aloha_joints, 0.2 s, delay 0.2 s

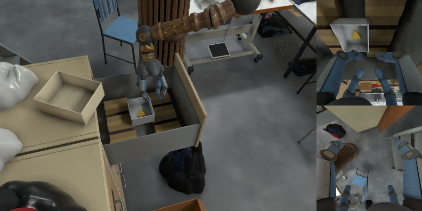R joints -32 116 71 111 63 98 -158, 536 -455 1662, 7 4 -100, -28 -96 -6, 195, tips 0 -110 179, 109 0 179, 0 109 179, -109 0 179. L joints 58 85 -117 118 47 -80 72, 637 362 1198, 31 32 -90, -95 5 -31, 61, tips 0 42 179, 38 0 179, 0 -38 179, -38 0 179. Torso joints 693. Camera 1273 740 2091, -53 -29 -80, -50 87 2
[1.014, 1.490, -2.042, 2.066, 0.823, -1.390, 1.252, 0.31, 0.000, 0.042, 0.179, 0.038, 0.000, 0.179, 0.000, -0.038, 0.179, -0.038, 0.000, 0.179, -0.560, 2.027, 1.247, 1.939, 1.108, 1.710, -2.756, 1.00, 0.000, -0.110, 0.179, 0.109, 0.000, 0.179, 0.000, 0.109, 0.179, -0.109, 0.000, 0.179, 0.693]

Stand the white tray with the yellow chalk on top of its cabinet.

[0.993, 1.433, -2.087, 2.003, 0.764, -1.359, 1.260, 0.26, 0.000, 0.040, 0.179, 0.039, 0.000, 0.178, 0.000, -0.039, 0.178, -0.039, 0.000, 0.178, -0.560, 2.028, 1.246, 1.939, 1.107, 1.711, -2.757, 1.00, 0.000, -0.110, 0.179, 0.109, 0.000, 0.179, 0.000, 0.109, 0.179, -0.109, 0.000, 0.179, 0.693]
